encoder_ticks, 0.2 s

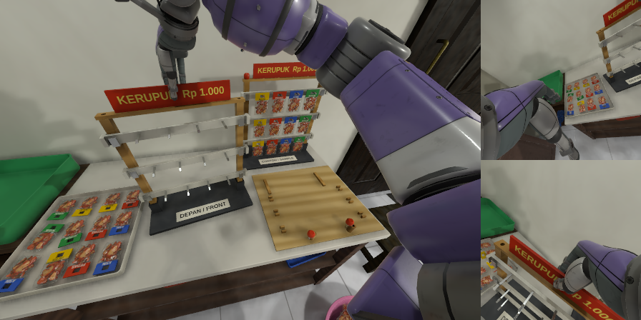R joints 136 38 -78 92 75 -85 59, 603 -121 1149, 3 13 -99, 100 -7 2, 1, tips 15 37 125, 21 54 126, 4 53 124, -13 49 122. L joints 24 86 54 130 95 -101 37, 356 343 1140, 0 0 -100, -100 0 0, 96, tips 15 12 123, 21 -106 124, 4 -106 125, -13 -107 122. Torso joints 386. Base. Head -32 40. Camera 172 -45 1275, 65 -41 -64, -53 -85 0
3597,2483,1158,3089,2899,1077,2723,1,15,37,125,21,54,126,4,53,124,-13,49,122,2318,3021,2664,3528,3126,903,2470,96,15,12,123,21,-106,124,4,-106,125,-13,-107,122,386,0,0,2048,1682,2503

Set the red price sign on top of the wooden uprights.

3595,2483,1158,3090,2899,1078,2724,0,14,44,123,21,48,124,4,52,124,-13,47,121,2318,3021,2664,3528,3126,904,2470,96,15,12,123,21,-106,124,4,-106,125,-13,-107,122,386,0,0,2048,1682,2503
